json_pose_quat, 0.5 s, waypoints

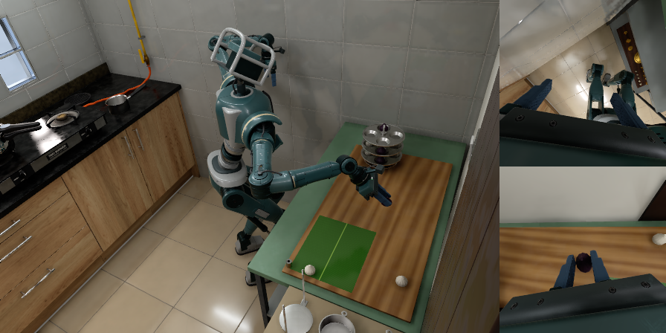R 373 -636 160, 61 -37 -70, -51 -86 0, 29. L 251 299 267, 0 0 -100, 0 -100 0, 110. Base. Camera -265 -1489 1143, 15 78 -61, 95 -27 -12
{"right": {"position": [0.373, -0.636, 0.160], "rotation": [0.104, 0.890, -0.245, 0.370], "gripper": 0.029}, "left": {"position": [0.251, 0.299, 0.267], "rotation": [0.000, -1.000, 0.000, 0.000], "gripper": 0.110}, "base": [0.000, 0.000, 0.000]}

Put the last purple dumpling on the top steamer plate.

{"right": {"position": [0.449, -0.456, 0.202], "rotation": [0.018, 0.923, -0.047, 0.382], "gripper": 0.027}}
